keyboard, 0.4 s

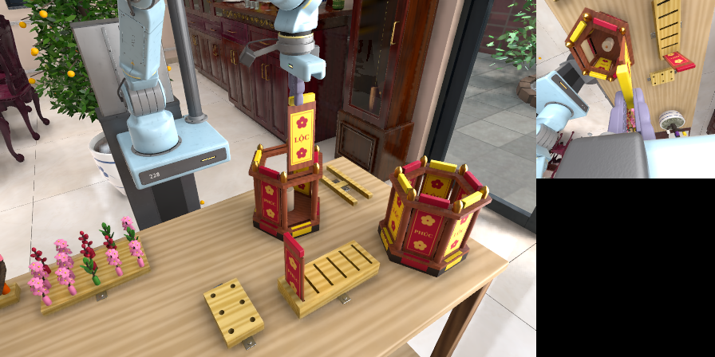R 45 236 632, 0 100 1, 39 1 -92, 10. Camera 615, -2 57 82, 100 4 0

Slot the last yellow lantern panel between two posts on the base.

> f28 x10
